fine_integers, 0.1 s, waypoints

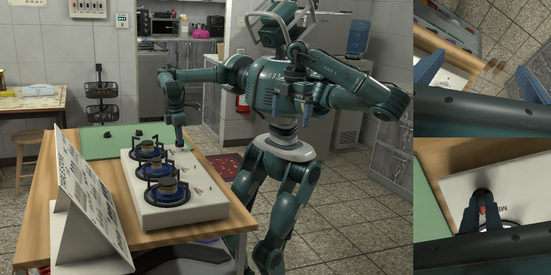R 415 -139 111, -13 4 -99, 33 94 0, 11. L 289 284 297, 0 0 -100, 1 100 0, 110. Base. Camera 1191 970 632, -60 -72 -35, -78 62 4
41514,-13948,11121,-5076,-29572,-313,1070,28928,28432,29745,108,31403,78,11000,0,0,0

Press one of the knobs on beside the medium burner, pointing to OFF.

41139,-13137,10921,-5071,-29568,-319,0,28975,28354,29733,-5,31418,-31,11000,-21,-55,1
